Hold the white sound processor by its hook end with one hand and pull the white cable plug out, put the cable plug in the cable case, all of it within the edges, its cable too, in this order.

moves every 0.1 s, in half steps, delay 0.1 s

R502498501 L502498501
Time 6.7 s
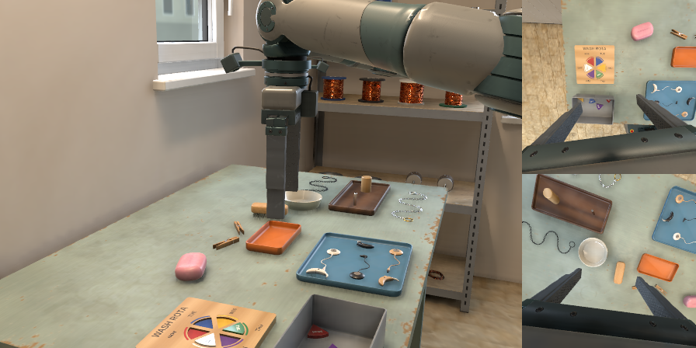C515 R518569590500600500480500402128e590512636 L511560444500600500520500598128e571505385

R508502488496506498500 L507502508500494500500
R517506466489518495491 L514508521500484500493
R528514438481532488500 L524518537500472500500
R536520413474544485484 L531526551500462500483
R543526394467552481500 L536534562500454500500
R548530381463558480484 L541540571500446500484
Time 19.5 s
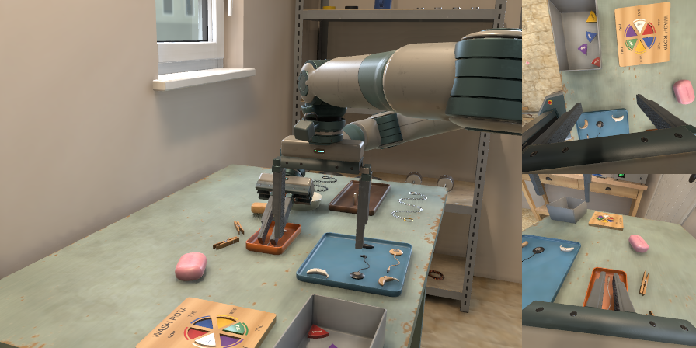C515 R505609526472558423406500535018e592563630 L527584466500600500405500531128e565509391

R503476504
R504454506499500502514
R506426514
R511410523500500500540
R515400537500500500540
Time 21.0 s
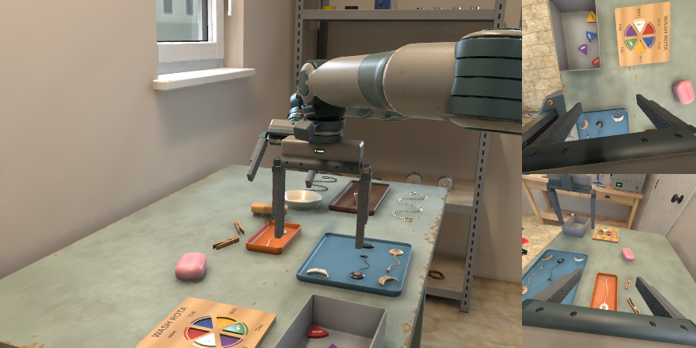C515 R512579543471558424406500535128e599546645 L527584467500600500405500531128e565509391

hold
hold
hold
hold
hold
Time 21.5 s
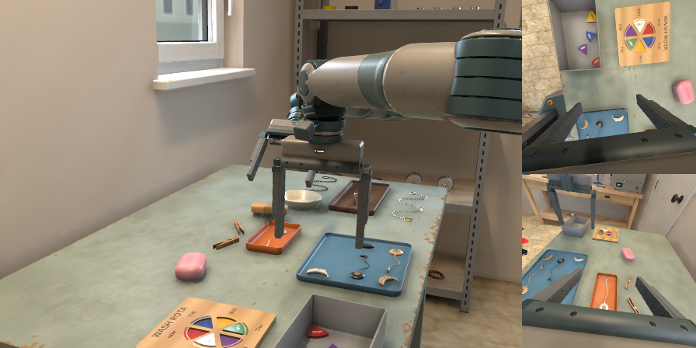C515 R512579543471558424406500535128e599546645 L527584467500600500405500531128e565509391

hold
hold
hold
hold
hold
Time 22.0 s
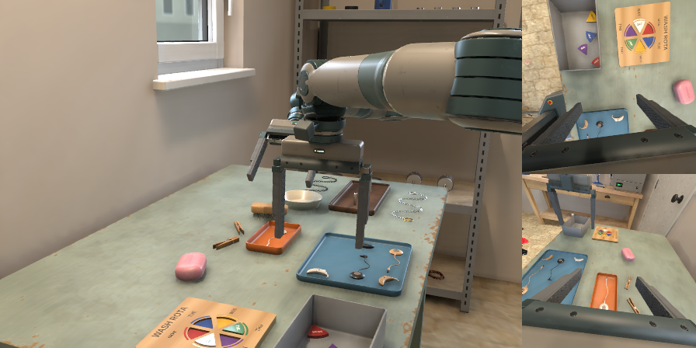C515 R512579543471558424406500535128e599546645 L527584467500600500405500531128e565509391

hold
hold
hold
hold
hold
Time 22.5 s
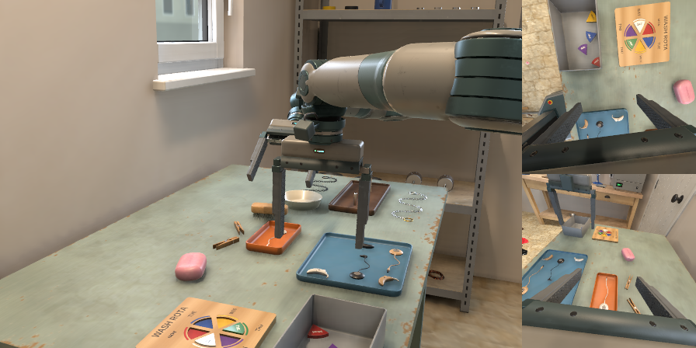C515 R512579543471558424406500535128e599546645 L527584467500600500405500531128e565509391

done
